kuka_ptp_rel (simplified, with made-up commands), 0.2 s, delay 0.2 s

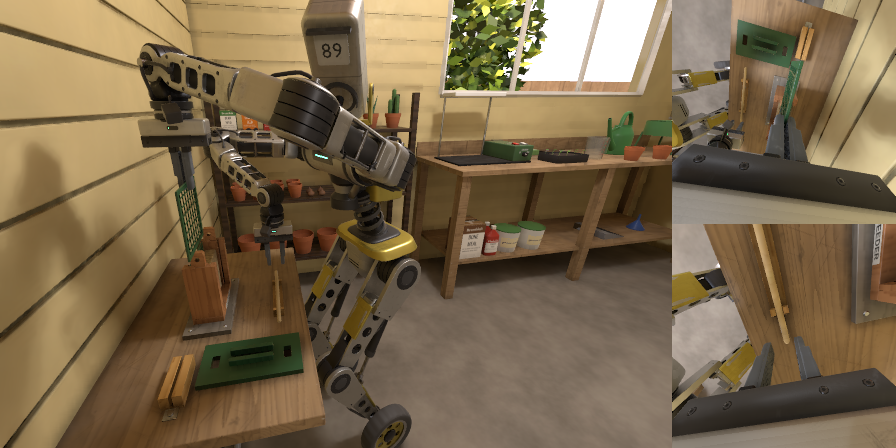R joints 96 20 -121 132 -106 65 42, 247 -65 67, 0 0 -100, 95 -30 0, 30. L joints 115 24 -89 81 111 -104 132, 462 93 371, 1 0 -100, 95 -30 1, 3. Torso joints 350. Base. Camera 493 750 514, -46 -81 -37, -87 49 -1

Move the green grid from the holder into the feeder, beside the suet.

L: PTP_REL {A1 -0.74, A2 -4.50, A3 0.41, A4 1.57, A5 0.53, A6 1.94, A7 5.83}
L: GRIP(0.0)
